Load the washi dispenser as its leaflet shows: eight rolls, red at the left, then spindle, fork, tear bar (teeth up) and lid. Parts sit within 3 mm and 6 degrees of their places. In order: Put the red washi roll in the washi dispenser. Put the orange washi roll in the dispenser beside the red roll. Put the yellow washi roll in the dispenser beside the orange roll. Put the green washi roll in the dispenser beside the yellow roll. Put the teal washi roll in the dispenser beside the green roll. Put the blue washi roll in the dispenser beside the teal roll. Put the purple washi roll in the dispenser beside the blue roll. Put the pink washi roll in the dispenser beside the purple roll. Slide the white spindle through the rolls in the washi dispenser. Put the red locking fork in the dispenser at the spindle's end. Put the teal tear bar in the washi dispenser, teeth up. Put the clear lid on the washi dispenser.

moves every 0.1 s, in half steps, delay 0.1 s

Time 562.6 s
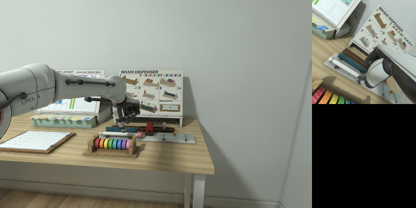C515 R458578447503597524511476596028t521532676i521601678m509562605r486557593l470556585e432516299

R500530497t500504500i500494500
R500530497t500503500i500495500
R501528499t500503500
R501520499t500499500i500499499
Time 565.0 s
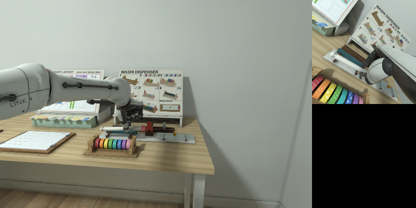C515 R466577437503597525511475596003t521548676i523583677m509562593r486558583l469558575e431515291

R598510468t502516495m500501497r500502498l500501498
R602510478
R602510483m500502498r500502499
R602510483
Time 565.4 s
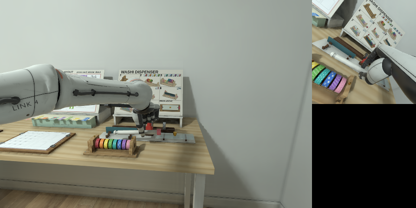C515 R487579431502597525511475596004t521548676i523583678m509563590r486559580l469559573e435516295

R602510481
R598510476
R575512465
R548514449
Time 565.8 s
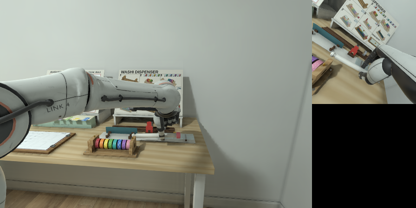C515 R508582426502597524511476596004t521548676i523583678m509564589r486560580l469559572e442517299

R523514438
R506512438
R496508448t503515495r500501499
R494506460
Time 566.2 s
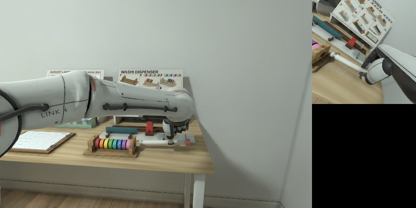C515 R513585414503597525511475596004t521548676i523583678m509564589r486560580l469559572e439516293

R494502480
R497500494
hold
hold
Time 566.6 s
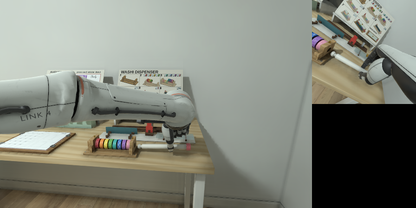C515 R512586410503597525511475596004t522548676i523583678m509564589r486561579l469559572e437516292

hold
hold
R497500500
hold
R497498500
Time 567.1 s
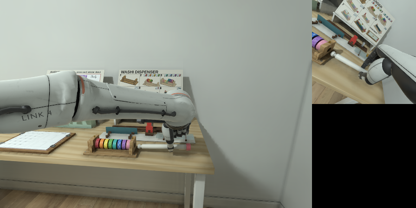C515 R512586410503597524511476596004t522548676i523583678m509564589r486561579l469559572e437516292

hold
hold
R492500500500502503500
R483502503501504504500
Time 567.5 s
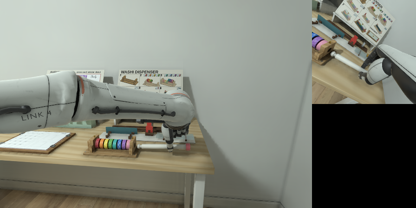C515 R511586410502597524512476596004t522548676i523583678m509564589r486561579l469559572e437516292

R480502503501504504500
R482498501
R483498500
R486500500
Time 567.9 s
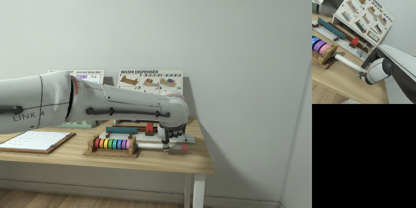C515 R507586411501597525514475596004t522548676i523583678m509564589r486561579l469559572e435515290

R492500500
hold
hold
R489498500500502500500
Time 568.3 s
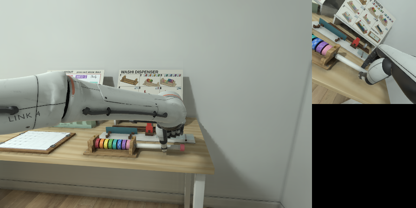C515 R506587411501597525514475596004t522548676i523583678m509564589r486561579l469559572e435515290

R473498501
R453498504
R439498504
R432496505500500497500t503515496
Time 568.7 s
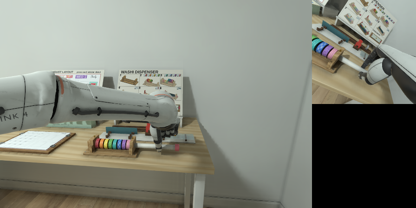C515 R497587412501597525515475596004t522548676i523583678m509564589r486561579l469559572e431515286

R431498507
R428500507
R429500505
R445498504
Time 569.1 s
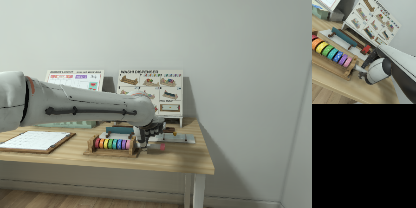C515 R482587414503597525515475596004t522548676i523583678m509564589r486561579l469559572e426515280

R460498503
R479498501
hold
R500498500500500503500
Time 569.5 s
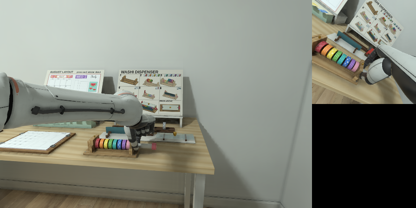C515 R476587414502597525515475596004t522548676i523583677m509564589r486561579l469559572e425515278

hold
R501498499500500500500t502512497i501489497
Rt501504499i500496499
Rt500499500i500501500
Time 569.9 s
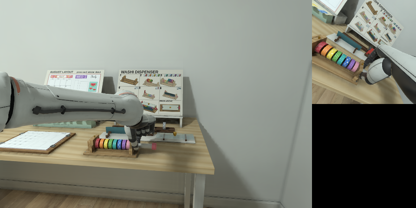C515 R476586414502597525515475596005t522548676i523584678m509564589r486561579l469559572e425515278

Rt500499500i500501500
Rt500498500i500502500
Rt500498500i500502500
Rt500494500i499506500m500499502r500499502l500499502
R499500499t500490500i499511500m500500503
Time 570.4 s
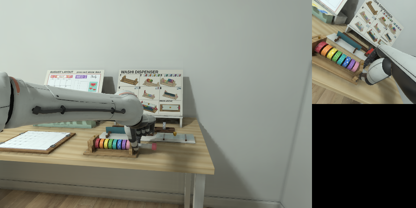C515 R476586414502597525515475596009t522545676i523586678m509564589r486561579l469559572e425515278

Ri499510500m500498510r500497508l501497507
Rm500499506r500498506l501499505
Rt500498500m499499510l502497505
Rm499500507r500500503l501498504
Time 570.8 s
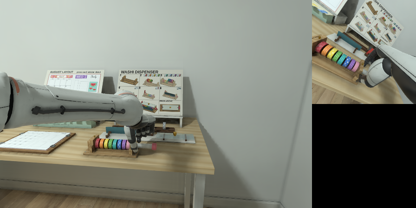C515 R476587414502597525515476596023t522536676i522597678m509562597r486558587l469557579e425515278

R503498500m500500507r500500503l501498504
R513498499500498503500r500500503
R524498496500496506500i499500500r500500503l500501502
R542498494499496510500r500500503
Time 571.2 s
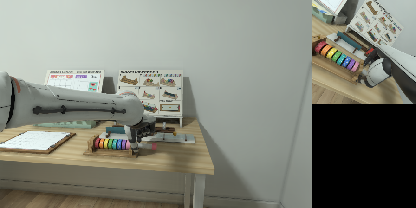C515 R478586414500597524514476596024t522535676i522598678m509562605r486558590l470554583e426515280

R558496493499496513500l500501502
R565498492499494516500r500499502
R562498492499494516500
R548498494499496510500
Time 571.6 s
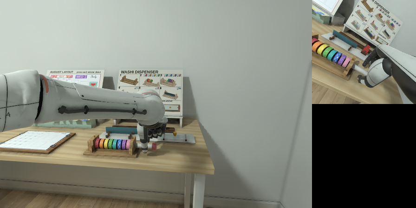C515 R490586412490597523513478597024t522535676i521598678m509562605r486557593l470555585e432515288

R533498496500496506500
R516498496500498503500
hold
hold
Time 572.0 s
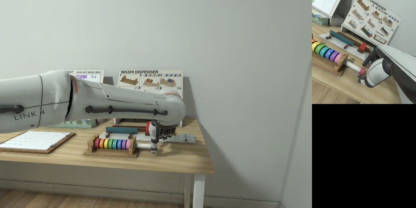C515 R495586412485596523511479597024t522535676i521598678m509562605r486557594l470555585e436515291

hold
Rt500505500i500494500
Rt500510500i501489500
Rt500511500i501488500
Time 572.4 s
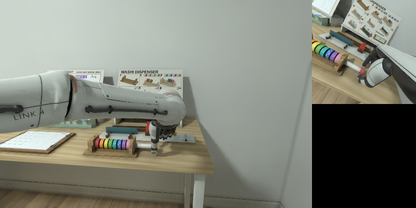C515 R495586412485596523511479597020t522537676i521596678m509562605r486557594l470555585e436515291

Rt500501500i500498500
Rt500505499i500494498m500500499r500500498l500500498
Rt501510497i502489496m500499495r500500496l501500496
Rt501514496i502486496r500500496l501501496
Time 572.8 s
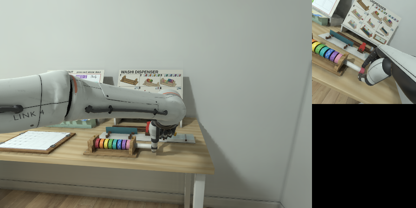C515 R495586412485596523511479597012t521542677i522589678m509562604r486557593l470555584e436515291

Ri502488496m500500495r500500496l501501496
R493500501t501514496i502487496m500500495r500500496l501501496
R483500503500498500500r499500496
R472498503m500500496r499501496l500501497
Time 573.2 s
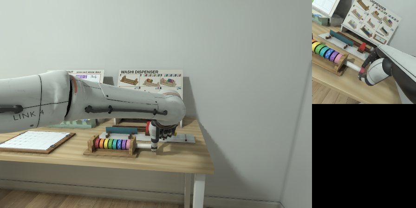C515 R494586412485596523511479597010t522544676i522588677m510562598r487557587l470557579e435515291

R465498504500498500500m500500496r500501496l500501497
R465498504500496500500
R467500504m500500496r500501496l500501497
R477500503500498500500
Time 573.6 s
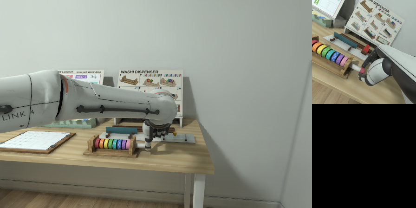C515 R487586413485596522509479597010t522544676i523588677m510562593r487558583l470558575e433515289

Rm500501497r499502498l500501498
hold
Rm499502498r499502499l500501499
hold
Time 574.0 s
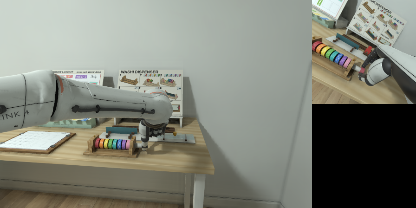C515 R485586413485596522509479597011t522544676i523588677m509563589r486560580l469559573e432515288

R499498499
R496498499500502500500
R492498500500504500500
R489500500
R490500499
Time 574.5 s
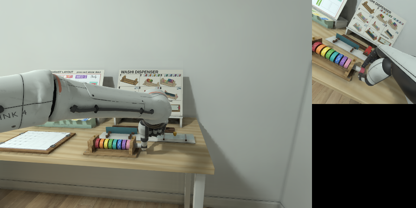C515 R484586414485596522510479597011t521544676i523588677m509564589r485560580l469560573e431515287

R493500499
R494500500
hold
hold
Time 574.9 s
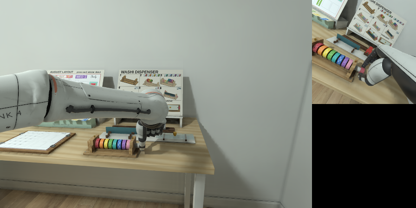C515 R483586414485596522510479597011t522544676i523588677m509564589r485560580l469560573e431515287

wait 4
R501500499
hold
hold
R492500500
R483498500500500497500
R477498500
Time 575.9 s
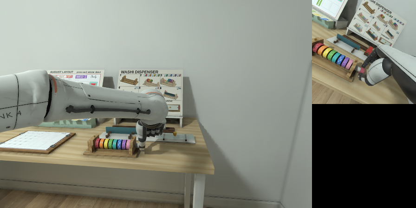C515 R482586414485596522510479597011t522544676i523588677m509564589r485560580l469560573e430515286

R476498501500502497500
R477500503t502514497r500501499
R479498501
hold
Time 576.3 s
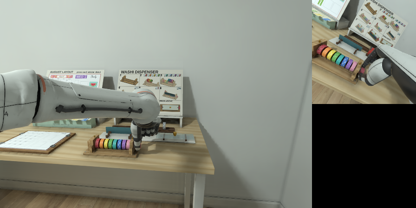C515 R477586414487597522511479597011t522544676i523588677m509564589r486560580l469560572e428515284

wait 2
Rt502511497i501490497
Rt500504499i500497499
Rt500499500i500501500
Ri500501500
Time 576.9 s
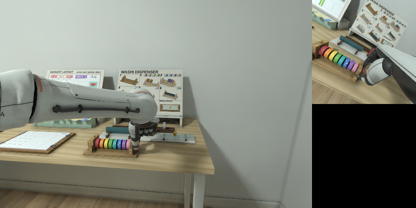C515 R476586414487597522511479597013t521543676i522590678m509564589r486561579l469560572e428515283

Rt500498500i500501500
R499500499t500498500i500502500
Rt500493500i500506500m500499502r500499502l500499502
Ri499507500m500500503r500496504l500500504
Rt500496500i499508500m500498510r500497509l500498505
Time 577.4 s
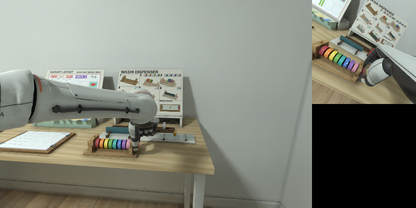C515 R476586414487597522511479597021t521537677i522595678m509563590r486559581l468559574e428515283

Ri499506500m500500508r500499506l502497508
R500498500i499502500m500499506r500500504l501498505
R504490499i500499500m500500509r500500507l501498506
R510478499t501504500i501497500m500499507r500500506
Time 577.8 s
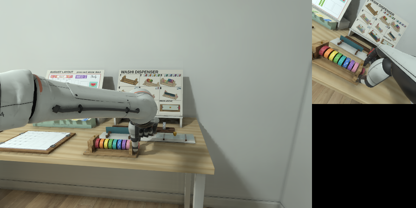C515 R476585414487597522511479597024t521536676i521600678m509562600r486557589l469556582e428515283

R510458501t501509499i501492499m500500502r500500501l501500500
R506446509499500496500t501514497i501487498m500500495r500500496l501501496
R507442533496502490500t500497500i500501500m500501502r500500501l501500501
R510448558492502483500t499492501i499504501m500500503l500500502
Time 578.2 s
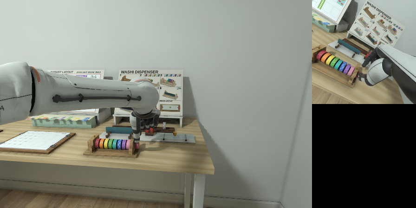C515 R478575417490597521511480597009t522546675i522591677m509561601r486557590l470556581e429515285

R514458579492504477500m500500503r500500503
R517468588492504475500m500500501r500500501l500500501
R518474592492504472500
R518478595492504472500
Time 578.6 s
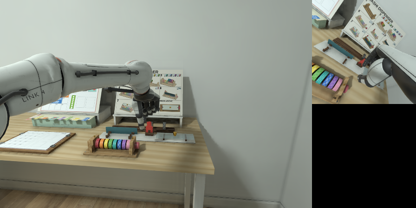C515 R483567435508599512511487599022t521536676i522598678m509561605r486557593l470556584e436517301

R517480588493504473500
R514482576493502476500
R508488554497502483500
R507492533500502489500
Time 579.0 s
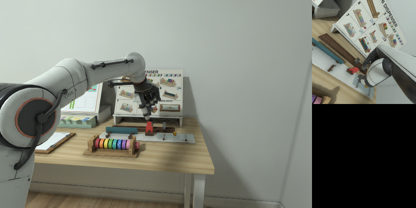C515 R487564451524597505511492599022t521536676i522598678m509561605r486557594l470556584e440523318

R504494513501500493500
hold
R500498500
hold
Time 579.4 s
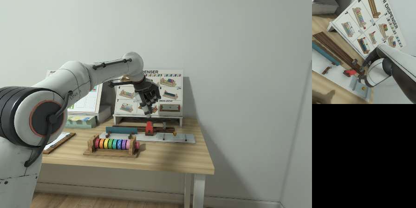C515 R488563453527596506511491599022t521536676i522598678m509561605r486557594l470556584e440524320

R499502499t501503500i500497500
R500514497t501505500i500495500
R500528497t500504500
R500538497
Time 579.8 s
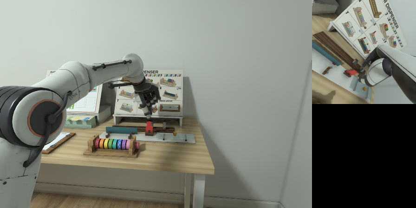C515 R488567453527596506511491599016t522540676i522594678m509561605r486557594l470556584e440523319

R499540499t500507498i500493498m500500498r500500498l501500498
R499532499t500501500i500498500m500500501r500500501l501500500
R500522497t501505499i501494499m500500498r500500498l500500499
R500510497t501509498i502491498m500500496r500500496l500500496
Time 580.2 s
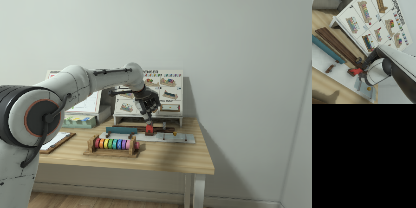C515 R487574453527596506511491599011t522543676i522590678m509561604r486557593l470556584e440523318

Rt500498501i499502501m499501501r500500501l500500501
hold
Rt499492502i498507502m500500503r500500503l500500503
Rm500500502
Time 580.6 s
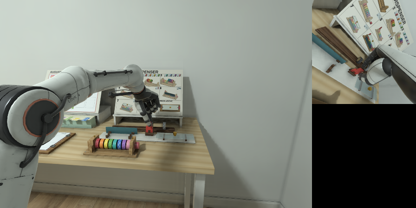C515 R488575453527596506511491599014t521542677i522592679m509562605r486557594l470556584e440523318

Rm500500501
hold
R501496499
hold
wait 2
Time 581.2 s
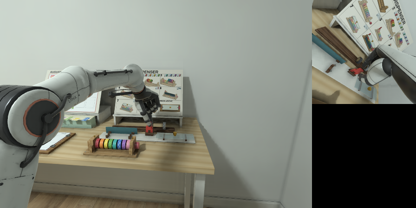C515 R488575453527596506511491599015t521541677i522592679m509562605r486557594l469556584e440523318

Rt500506500i501493500
hold
Ri501493500
Rt500505500i500493500
Rt500504500i500493500
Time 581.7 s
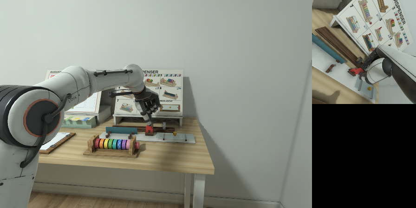C515 R488575453527596506511491599004t521547677i523584679m509562606r486557594l469556584e440523318

Rt500505500i501493500
Rt500505500i501493500
Rt500505500i501494500
Rt500505500
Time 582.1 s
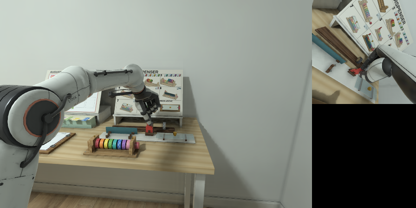C515 R488575453527596506511491599000t522553677i523576679m509562606r486557594l469556584e440523318

Rt500503499i501494498
Rt501509497i502490497m500500497r500501497l501500498
Rt501515494i502485494m500499495r500500496l501501496
Rt501518494r500500496
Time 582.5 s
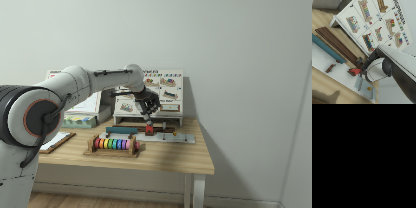C515 R488575453527596506511491599000t522552677i524573678m509562603r486557591l470556582e440523318

Rm500500495r500500496l501501496
Rt502515495i503485495m500500495r500500496l501501497
Rr500500496l501501497
R500490497i503484494m500500496r500501496l500501497
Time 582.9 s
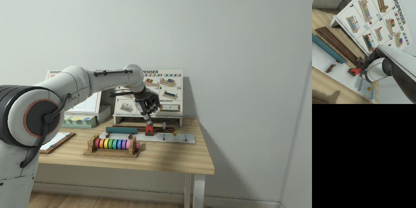C515 R488575453527596506511491599000t522554676i524574679m509561597r486557586l470557578e440523318

R500476497m500500496r500501496l500501497
R494460494500496500500
R484452490499490501500m501501496r499501496l500501497
R472454483500480500500
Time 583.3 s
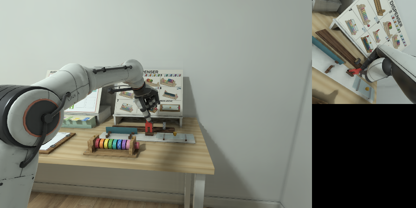C515 R486567453527596507507491599000t522554676i524574678m509561592r486558582l470558575e440522318

R459464476500470500500
R449472469500466503500m500502498r500502499l500501499
R448480467500464503500
R448484467500464503500
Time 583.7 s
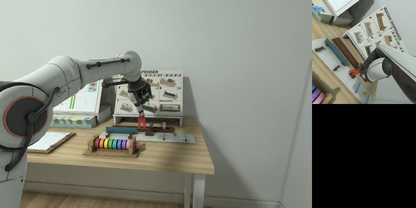C515 R476561447525596513483491598000t522554676i524574678m510564589r486560580l469560573e438520311

R448486470500464503500r499502499
R446488469499462504500
R448490467499462504500
R448490467499464504500
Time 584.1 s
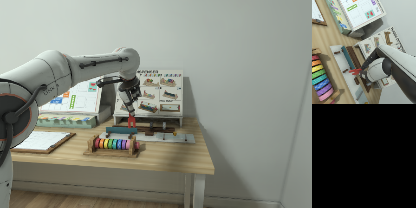C515 R464558441520596520456490590000t522554676i524574678m510564589r485561579l469560572e436518305

R448492470497464503500
R448492470497462503500
R448492470499462504500
R446492469499464504500
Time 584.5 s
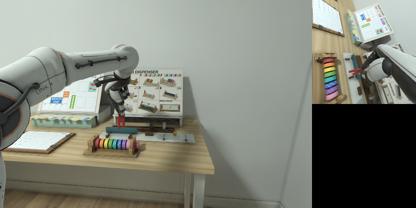C515 R452557435514596525434490574000t522554676i524574678m510564589r485561579l469560572e435517303

R446492469497464503500
R448494470497462503500
R448494470497462503500
R448494470497464503500
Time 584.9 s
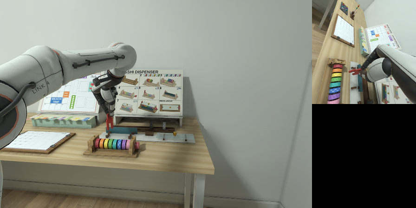C515 R440555429506596527416490553000t522554676i524574678m510564589r485561579l469560572e435517303

R448494470497464503500
R449498472497462503500
R449502472497462503500
R458506474497470503500
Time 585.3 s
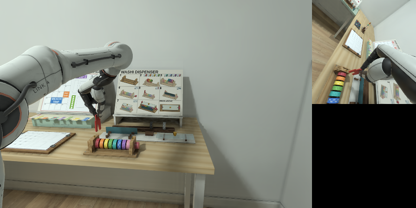C515 R428555423498596528404490528000t522554676i524574678m510564589r485561579l469560572e434517304

R470510482497478503500
R483510489497488503500
hold
R499502499
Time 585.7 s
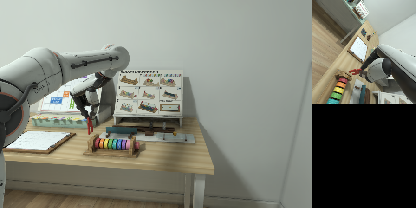C515 R423556421494596527402489518000t522554676i524574678m510564589r485561579l469560572e434518305

hold
hold
hold
R501508496501496496500
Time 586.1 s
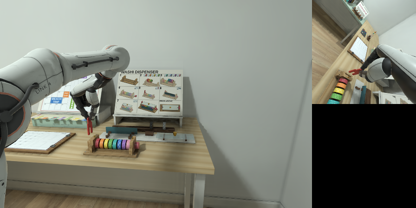C515 R423557421494596527402489518000t522554676i524574678m510564589r485561579l469560572e434518305

R503518497503494494500
R504520499
R507518499501500499500
R506516497
